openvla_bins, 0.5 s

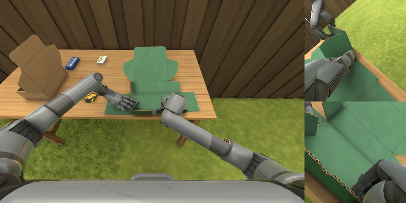R 75 57 702, 4 64 76, -12 -76 64, 0, tips 17 39 121, 24 55 123, 6 55 122, -13 51 119. L -206 39 765, 8 60 79, -99 -7 15, 26, tips 58 -103 74, 33 -140 101, 6 -152 103, -22 -144 97. Base. Head 0 54. Camera 643, 0 -59 -81

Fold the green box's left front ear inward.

128 128 128 128 128 128 0 128 128 128 128 128 128 128 128 128 128 128 128 148 128 131 128 139 141 72 128 128 128 129 127 127 128 128 128 128 128 128 128 128 128 128 128
